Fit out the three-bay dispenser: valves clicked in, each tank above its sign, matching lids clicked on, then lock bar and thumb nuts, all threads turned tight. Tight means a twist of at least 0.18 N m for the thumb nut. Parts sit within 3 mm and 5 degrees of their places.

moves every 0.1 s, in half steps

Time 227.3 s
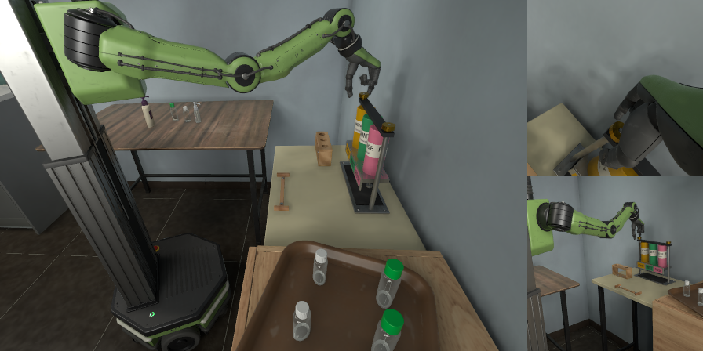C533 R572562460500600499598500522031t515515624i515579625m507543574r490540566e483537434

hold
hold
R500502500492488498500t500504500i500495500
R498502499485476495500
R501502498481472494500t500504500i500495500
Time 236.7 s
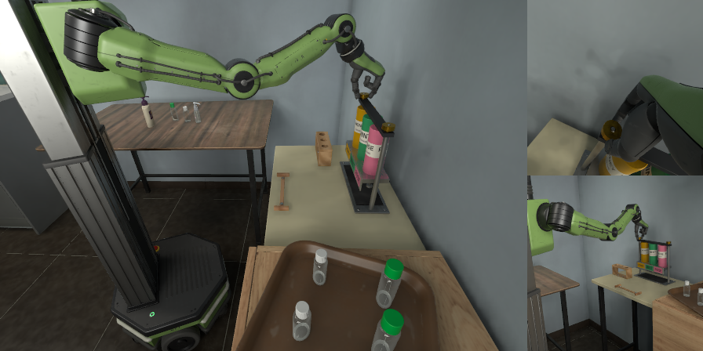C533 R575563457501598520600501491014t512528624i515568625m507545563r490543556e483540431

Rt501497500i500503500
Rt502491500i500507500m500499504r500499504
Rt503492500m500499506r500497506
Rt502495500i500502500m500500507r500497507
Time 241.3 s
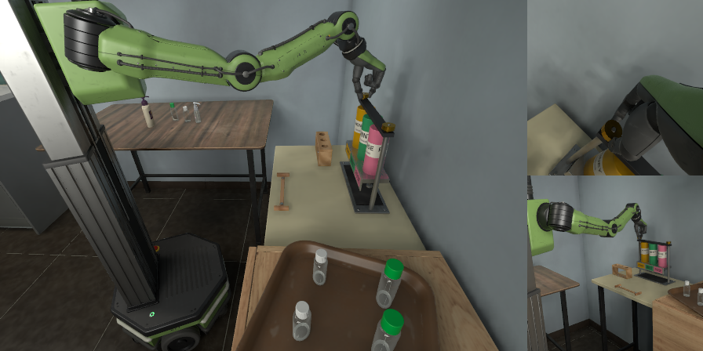C533 R575563457499600504599500514007t507532623i517565625m507544565r490542557e484535432

R498498499520530502500t517541478i507460478m500501498r500501498
R498498499521530500500
R499498502521528498500
R499498502515520498500t519541478r500501500
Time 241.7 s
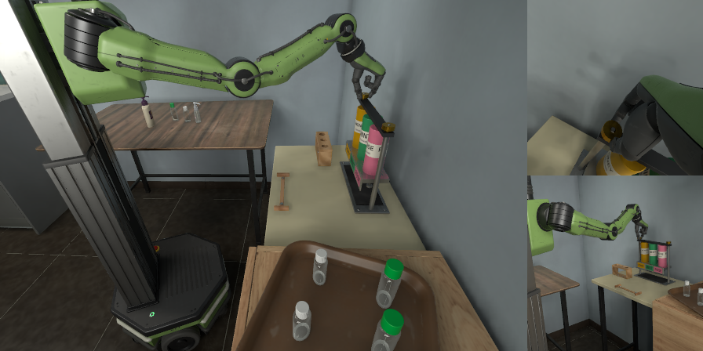C533 R575563457501598519600500493007t506533623i516565625m507545563r490542556e483539431

hold
Rt521541478
hold
R499500502500500500500
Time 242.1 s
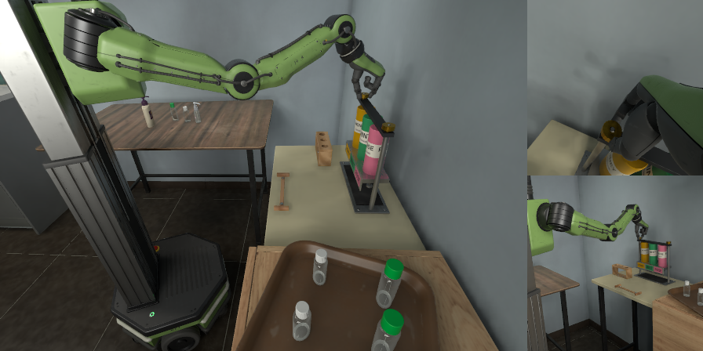C533 R575563457502598521599500489008t508532623i516565625m507545563r490543556e482540430

hold
R501500504
Rt516540477i508464481
R501498523t507536479i507467481
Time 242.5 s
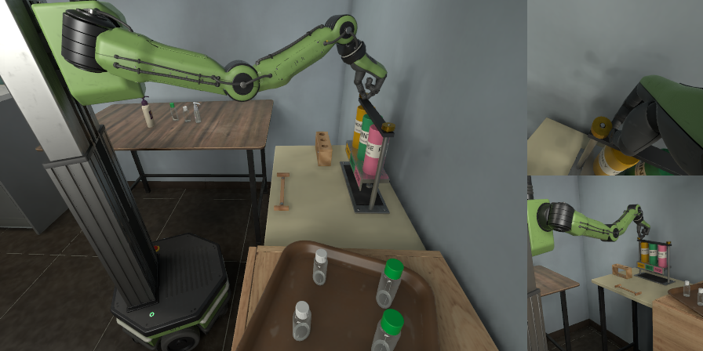C533 R575564453502598521599501488000t514545620i517553621m507545563r490543556e482540429

R501498532t506529483i506470482
R497498530t507526484i507470482
R492498527t506519488
Rt506517489i507473484
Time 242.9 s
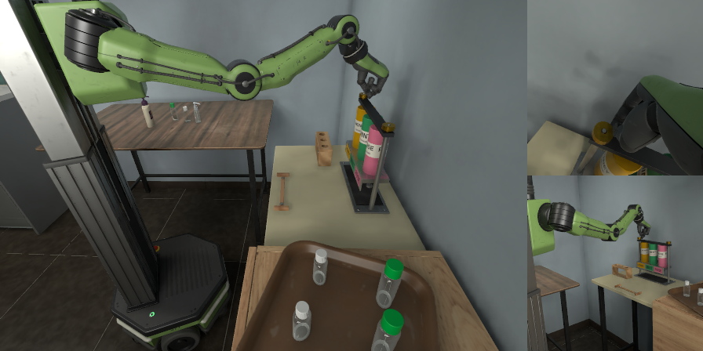C533 R576563454502598522599500488000t513553616i517553622m507545562r490543556e483540430

Rt504502497i504486494m500499503r500499503
R488498526t501478505i500509503m499499507r500497507
Rt501464506i499521505m499498508r500499507
R484498518t500459509i491522504m500500508r500499506
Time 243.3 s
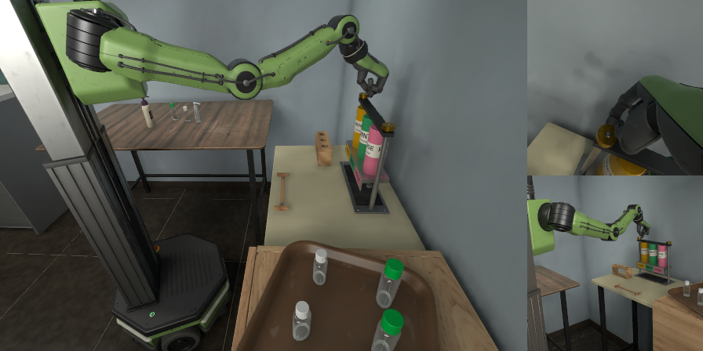C533 R577563456503598522599500488000t512555612i521563625m506543568r490541562e483539430

Rt502454510i496515501m500500506r500499504
R481502515t507454509i497503499
Rt509457507i498498499
Rt506491502m500500501
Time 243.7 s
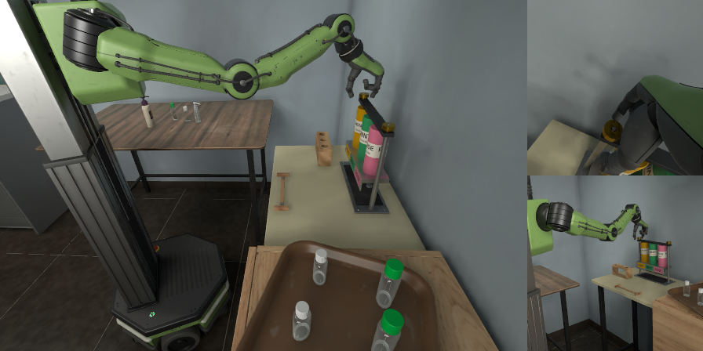C533 R574563458502598521599500489039t515506622i516576626m506543574r490540566e482540431

Rt501511501
R500500494t499517501i500499500
R498498499t498512500i500499499
Rt499506500
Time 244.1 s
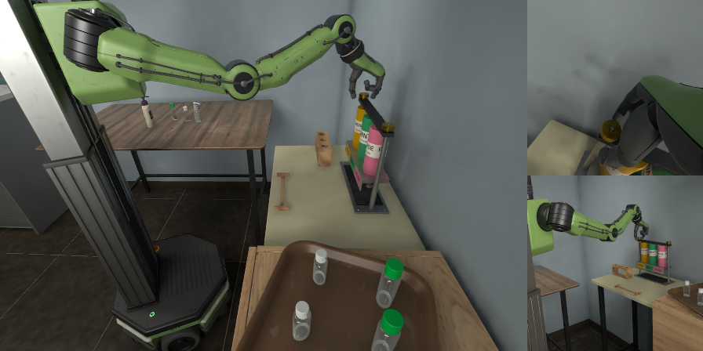C533 R575563457502598521599500489026t515517624i516574626m506543574r490540566e482540430

hold
R500500500t500502501i499499500
R499500502
hold
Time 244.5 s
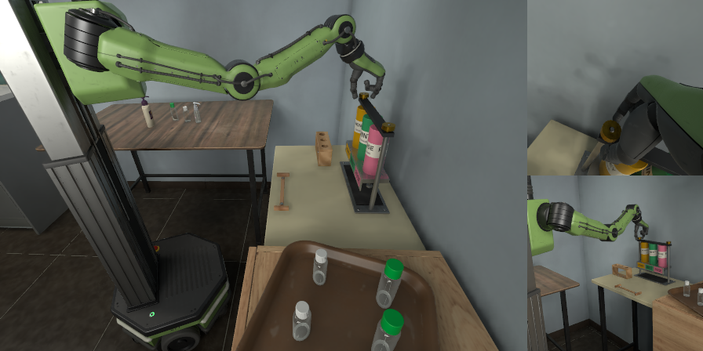C533 R575563457502598521599500489023t515520625i515573626m506543574r490540566e482540430

R501498504498496499500
R501498504489484501500
R501498504481474500500
R501498504479470500500
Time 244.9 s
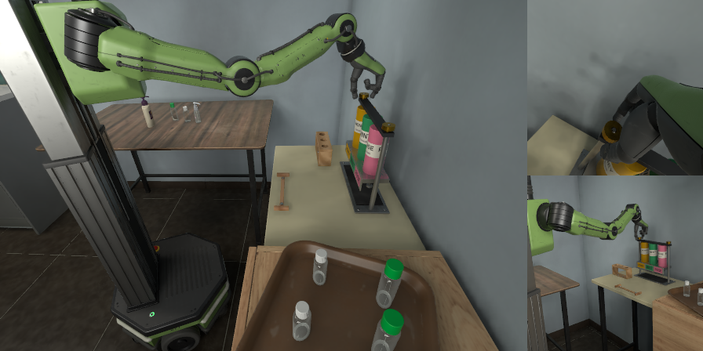C533 R575563457500599514600500499023t515521625i515573626m506543574r490540566e483538431

R499498504479470500500
R499498504480470498500
R499500504478470495500
R499500502478470495500
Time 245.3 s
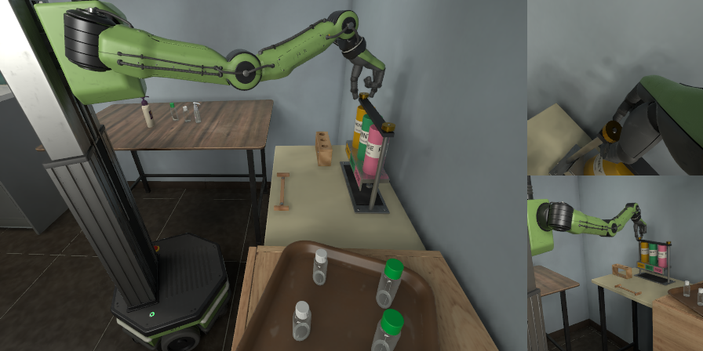C533 R575563457500600499598500521023t515521625i515573626m506543574r490540566e484535433

R499498502479470493500
R499500504479470493500
R496502505480470492500
R496500505480470490500
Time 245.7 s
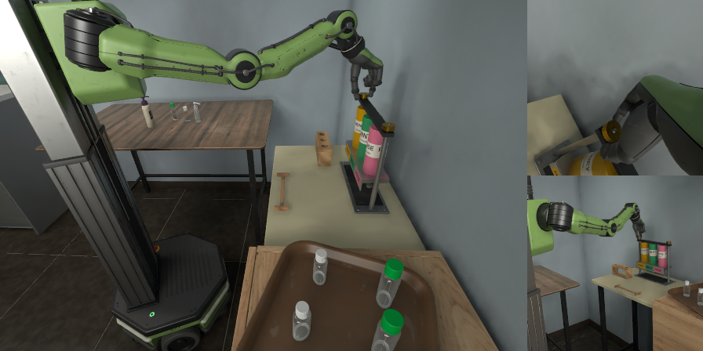C533 R575563457507599485591500542023t515521625i515573626m506543574r490540566e483535434

R495502503480470490500
R495502503480472490500
R497500503485476489500
R499500502492486493500
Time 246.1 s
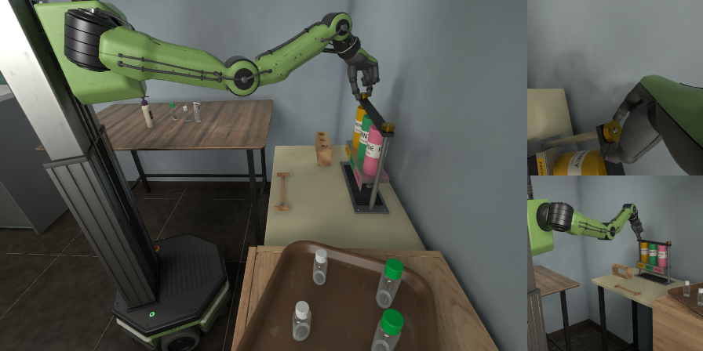C533 R575563458519595474580500559023t515521625i515573626m506543574r490540566e482539434

R500500500
hold
hold
Rt500506500i500494500
R501500498500500500500
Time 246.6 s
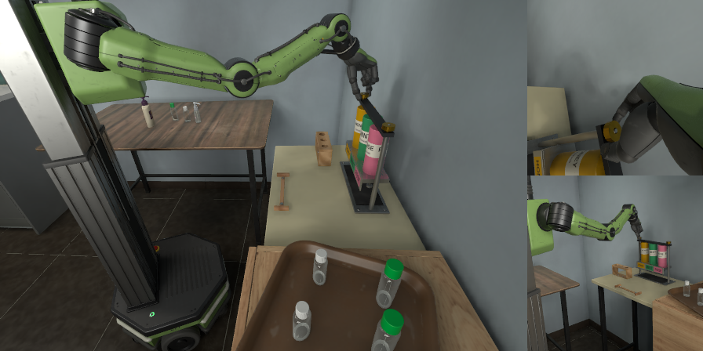C533 R575563458520594473579500561018t515524625i515570626m506543574r490540566e482540434

Rt500506500i500494500
Rt500505500i500493500
Rt500505500i500498500
R501500498501504503500t500503499i501495499
R501500498505508504500t502521493i504478492m500500498r500501498
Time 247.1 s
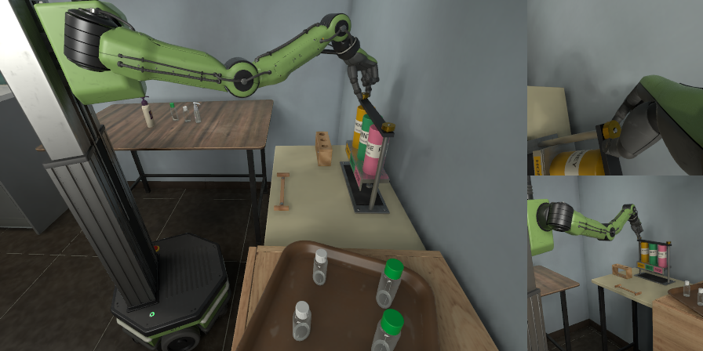C533 R575563457520594473580500560013t515528625i515568626m506543574r490540566e482539434

R503500499512518508500t504536484i507463483m500500497r500500497
R503498499517526512500t505543477i508456475m500500497r500500497
R501498498519528512500t506542478i508458476m500500497r500500497
R501498498518528510500t508543477i509457476m500500497r500500497
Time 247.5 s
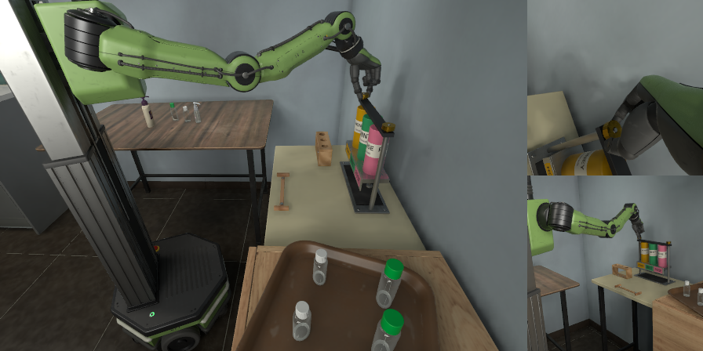C533 R575563457509598482588501547009t513530624i516566625m506544571r490540562e483536434

R501498496519528508500m500500497r500500497
R501498496519528506500m500500497r500500497
R501498496519530506500
R502498494519530506500t513542477m500500497r500501498
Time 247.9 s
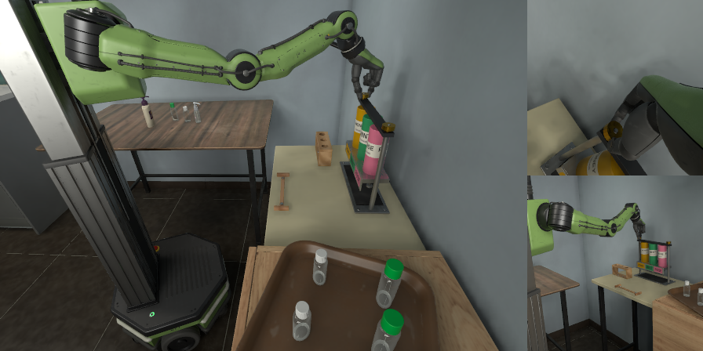C533 R575563458502600494596500528009t508531624i516565625m506544567r490540559e484535433

R502498494519530506500
R502498494520530504500t517542477m500500497r500501498
R500498494520530502500
R500500494519528500500
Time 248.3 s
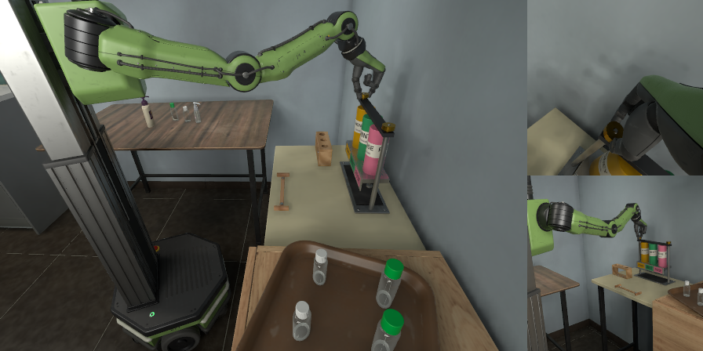C533 R575563457499600509600500507008t507532623i516565625m506544564r490542556e483536432

R499500497521528500500t519541478i509458477m500501499r500502499
R499498504519524500500
R501498504510514501500
R501500504500500500500 B500500500
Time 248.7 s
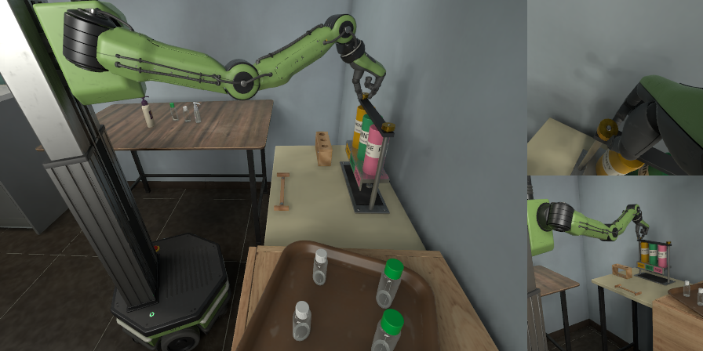C533 R575563455502598520599500490004t511534623i515562624m507544563r490543555e482540430

R500500513496494499500i509462479
Rt509533481i508464478
R494498525t506522487i507468480
hold
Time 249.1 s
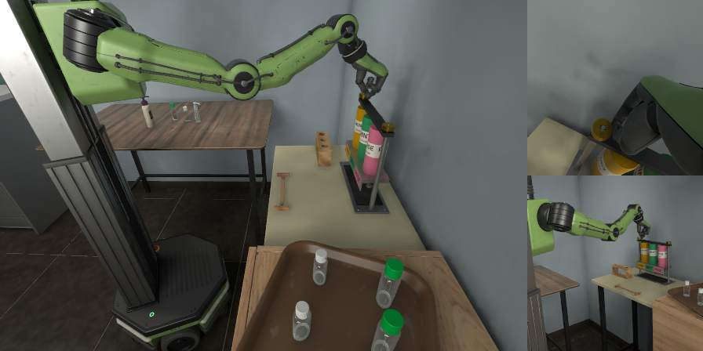C533 R576563453502598519600500491000t512551616i517553622m507545563r490544555e483539429

Rt508521487i508467479
Rt508521487i507467479
R495496509498500499500 B500500500
Ri508469480
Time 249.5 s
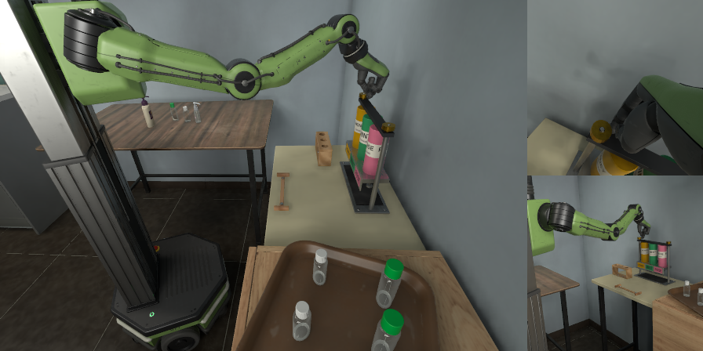C533 R576563453502598519600500491000t509554616i518549622m506545563r490544555e483539429

R494498513t510520487i508470480
Rt509519486i508472481
R491498514500498500500i508473482
R491498514i509473482
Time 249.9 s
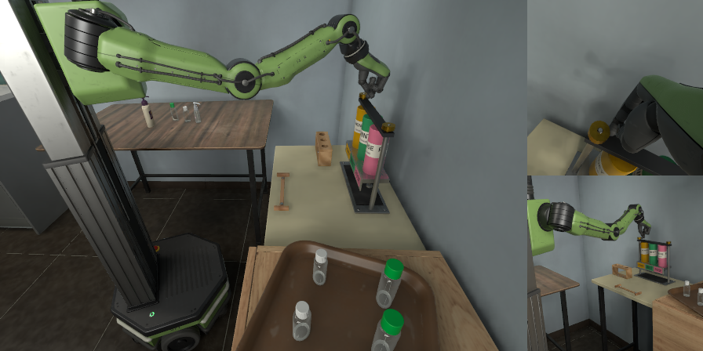C533 R577563453503598519600499490000t509555615i518547621m506545563r490544555e483539429

R496496505500500500500t508518486 B500500500
Rt508517486i509474483
hold
Rt507516488i509478484
Rt507515490i510479484
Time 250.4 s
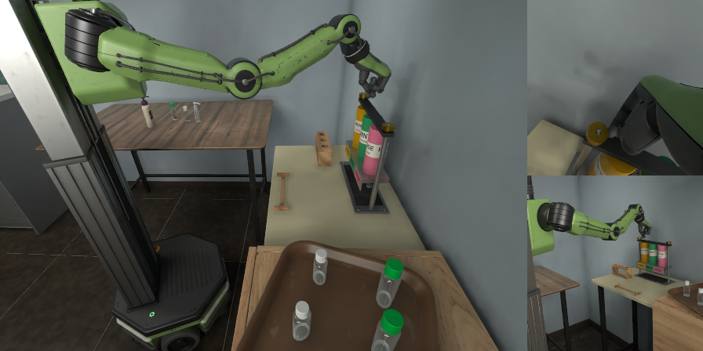C533 R577563452503598519599499489000t508555613i518543620m506545562r490544555e483539429

Rt506508494i508486489m500500502r500499501
Rt502487505i504507502m500498504r500498505
Rt501469508i501529507m500497508r500498507
Rt501467508i501534508m500499506r500500507
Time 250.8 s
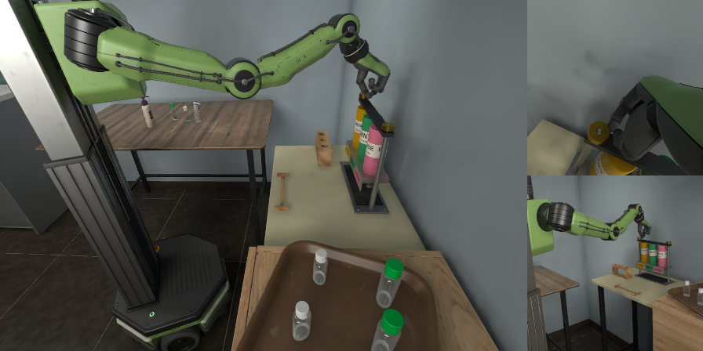C533 R577563453503598519599499490000t509537619i520560625m506543568r490541561e483539429

Rt503472506i499531505m500500506r500499506
Rt502487503i498511501m500501505
Rt503496502i499500499
Ri498495499
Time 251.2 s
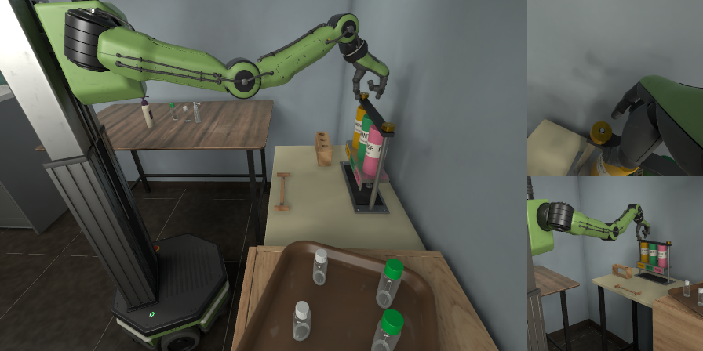C533 R577563453503598519599499490027t512518623i518577627m506543574r490540566e483539429

Rt502501500
Ri498498499
Rt502501500
Rt501501501i499499500
Ri499499500
hold
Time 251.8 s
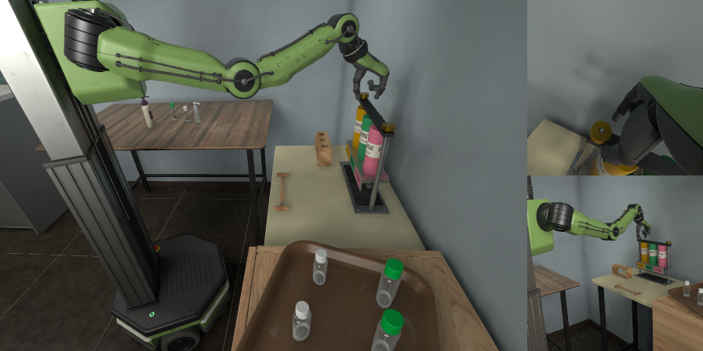C533 R576563453503598519599499490024t514520624i516574626m506544574r490540566e483539429

Rt501501500
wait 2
R494496513500496500500
R489492522499494502500
R490494518
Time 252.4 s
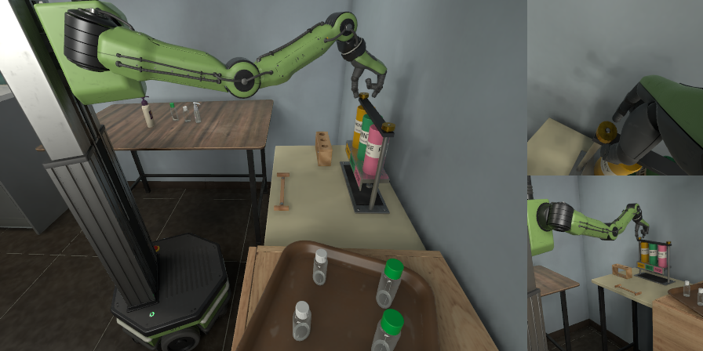C533 R575562456501598518600500493023t515520624i515573626m506544574r490540566e483539430

hold
R499500502
hold
hold
hold
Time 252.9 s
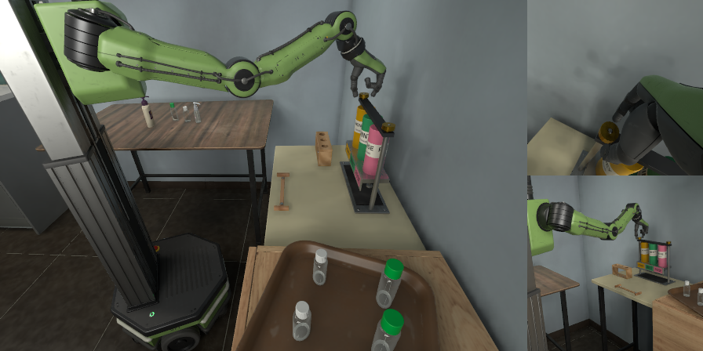C533 R575562456501598518600500493023t515520624i515573626m506544574r490540566e483539430

R499500502
hold
hold
R501502504492488500500
R500502506481474500500
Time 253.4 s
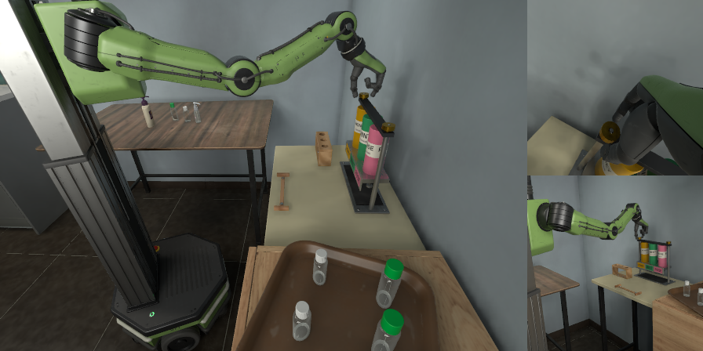C533 R575562457500599515600500498023t515520624i515573626m506544574r490540566e483538431

R500502506477468499500
R501502504478468497500
R499504504478470495500
R498504506480470496500
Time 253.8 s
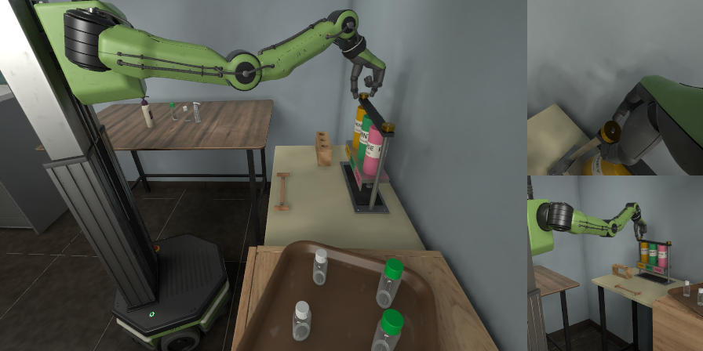C533 R575563457501600499598500521023t515520624i515573626m506544574r490540566e484535432

R498504506478470495500
R498500506479468493500
R498500506480470492500
R497502503480470490500
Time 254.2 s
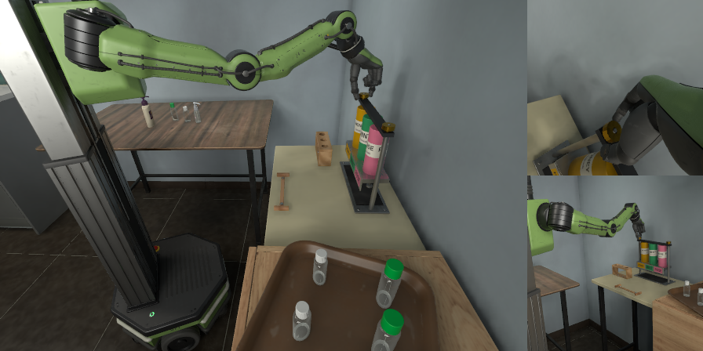C533 R575563458508599485590500543023t515520624i515573626m506544574r490540566e483535433

R497502503480470490500
R497502503482474490500
R499500504490484493500
hold
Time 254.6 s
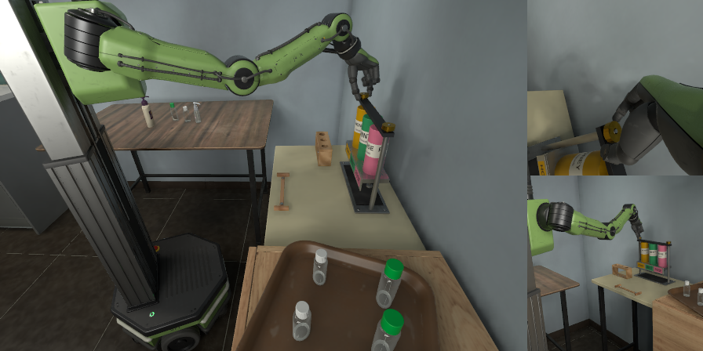C533 R575563458517596476583499556023t515520624i515573626m506544574r490540566e482538434

hold
R500498500500500500500
Rt500503500i499495499
R501498498t500504500i499494499
R501498498498498499500t500504500i500495500
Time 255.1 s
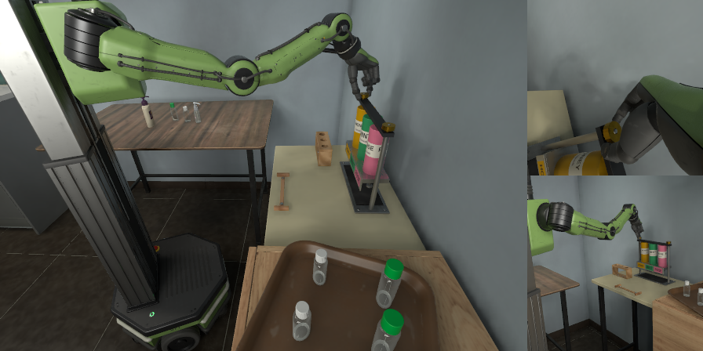C533 R575563458517596476583499556018t515523624i515569625m506544574r490540566e482539434

Rt500504500i500496500
R501500498500500500500t500504500i500496500
R501500498503504503500t500504500i500495500
R501500498505508504500t500504500i500501500
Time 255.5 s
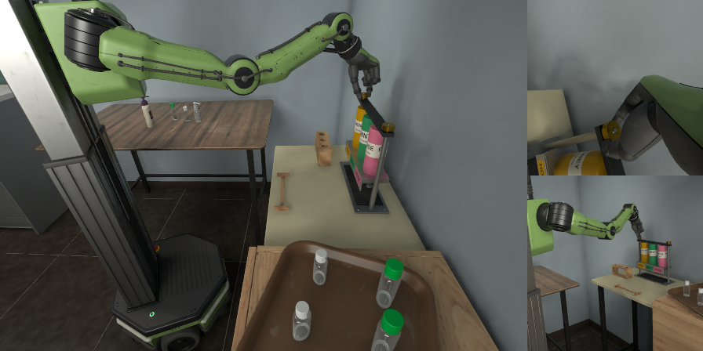C533 R575563457516596477583500555014t515526624i515567626m506544574r490540566e482538434

R501500498510516507500t500508498i501491498
R501500498518526510500t502524492i504475491m500500497r500500498
R503498499520530510500t505538482i507461480r500500497
R501498498520530508500t507541479i509459477m500500497
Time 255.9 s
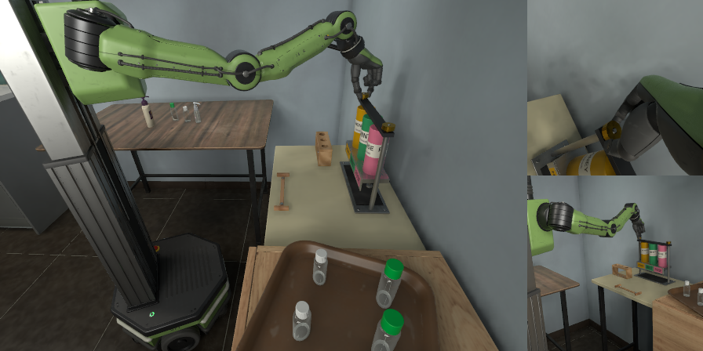C533 R575563457506599486592500540010t513529624i516565625m506544571r490541564e483535434

R501498498520530508500t508542479i509458477m500500497r500500497
R501498498521530507500m500500497r500500497
R501498496521530507500t511541479m500500497
R499500496520530504500t513542478m500500497r500500497
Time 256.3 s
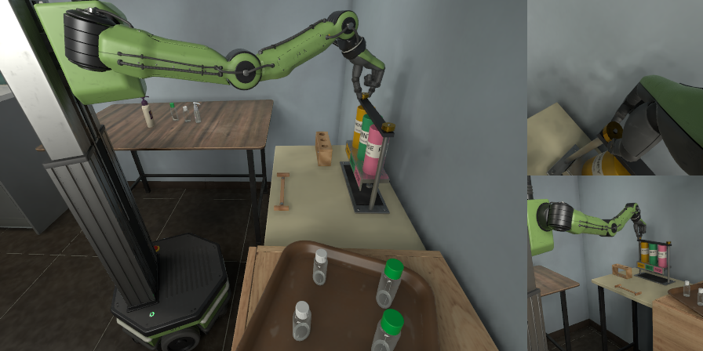C533 R575563458500600501598500519009t508530623i516565625m507544568r490541560e484534433

R500500494520530502500
R499500496520530502500t516541479m500500497r500501497
R499498502522530503500
R499500502521528500500
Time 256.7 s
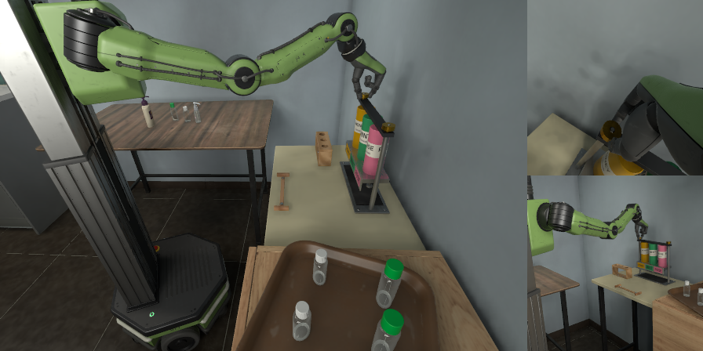C533 R575563457500599516600500497008t508532623i515564625m507544565r490541557e483537431

R499500504513518500500t516539479i509459477m500501498r500501499
hold
hold
R499500502t519539479r500501499
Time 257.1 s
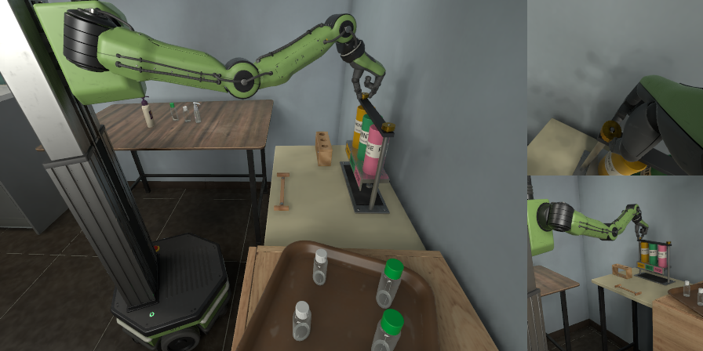C533 R575563457501598520600500492008t507532622i515565625m507545563r490542556e483539431

hold
R501500504
hold
Rt517534483i507464482
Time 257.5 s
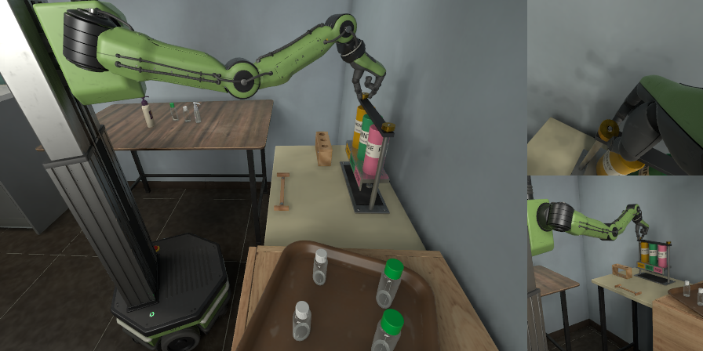C533 R575563455501598519600501491005t512533623i515562624m507545563r490543556e483539430

Rt506515495i502485495
Rt495499500i500504501
Rt495497500i500506501
Rt498497500i500505501
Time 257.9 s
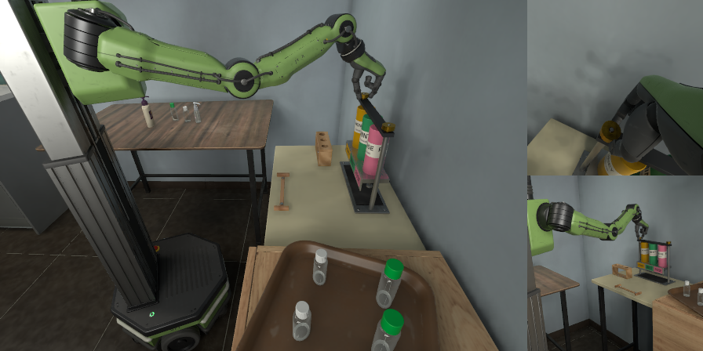C533 R575563457501598520600500491012t506529623i515567625m507545563r490543556e483539430

Rt501496500i500504500
R500500500t505491501i500508500m500499504r500498504
R501500498500500500500t508490501i500506500m500498507r500499505
Rt507494501i500502500m500498507r500499506
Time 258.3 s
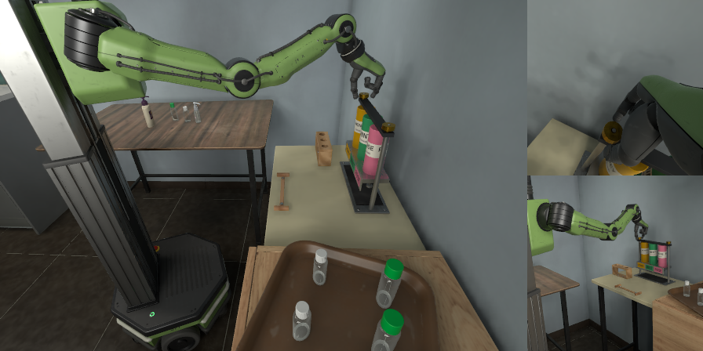C533 R575563457501598520600500492024t512520624i515574625m507543568r490542560e483539431

R499500497t504499501m500500506r500499506
Rm500501504
R500500500m500501503r500499503
hold
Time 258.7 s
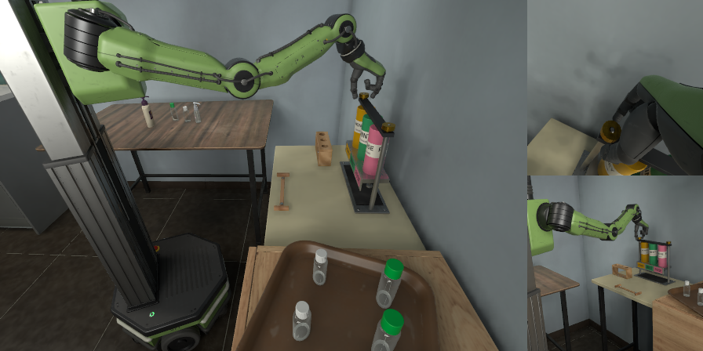C533 R575563457501598520600500491023t515520625i515573625m507543573r490540565e483539430

Rr500500501
R499500502r500500501
hold
R499500502
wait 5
R499498497
hold
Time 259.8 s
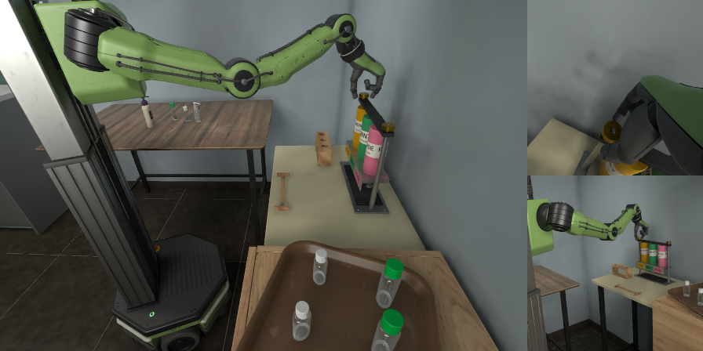C533 R575563457501598520600500491023t515520625i515573625m507544574r490540566e483539431

hold
hold
R501500504492488500500
R500500506484476499500
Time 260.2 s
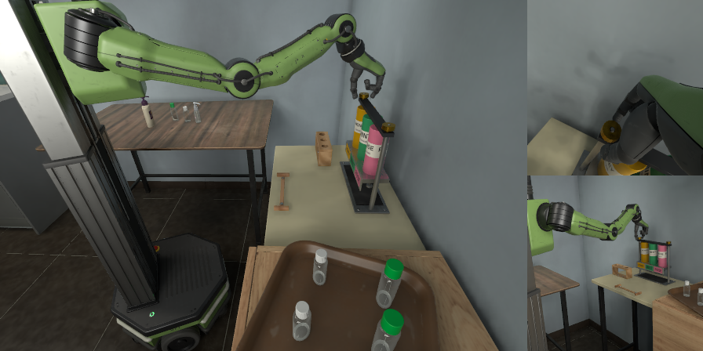C533 R575563457501598517600500494023t515520625i515573625m507544574r490540566e483539431

R500498506481472500500
R499500504481472500500
R501498504480472498500
R499500504480472496500
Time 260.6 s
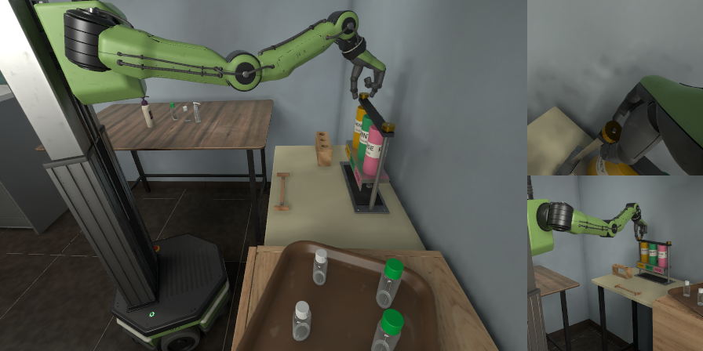C533 R575563457499600503599500515023t515520625i515573625m507544574r490540566e484535432

R499500502483472495500
R499500502483474495500
R499500504483472495500
R497500503481472492500
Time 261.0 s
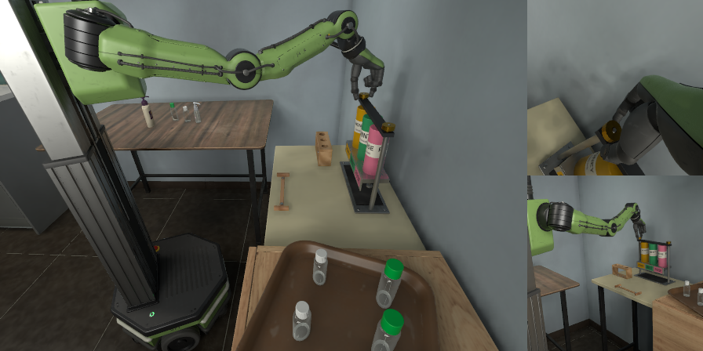C533 R575563457504599490594500534023t515520625i515573625m507544574r490540566e484534433

R497500503481472492500
R497502503481474492500
R497502503482474490500
R497502503485476489500
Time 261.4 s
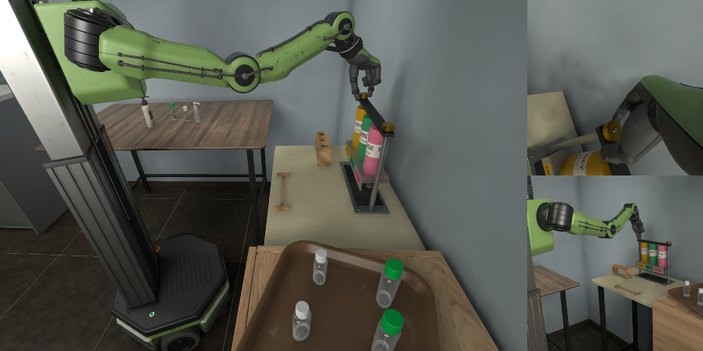C533 R575563457513597479585500552023t515520625i515573625m507544574r490540566e483537434

R497500503492486493500
hold
R500498500500500500500
hold
Rt501505500i500497500
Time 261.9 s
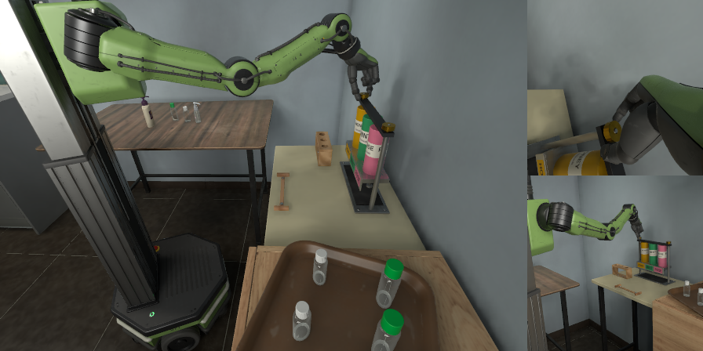C533 R575563458518595476582499557023t515520625i515573625m507544574r490540566e482539434

R501500498i500496500
R501498496498498499500t500505500i500496500
Rt500505500i500496500
R500498500500500500500t500505500i500496500
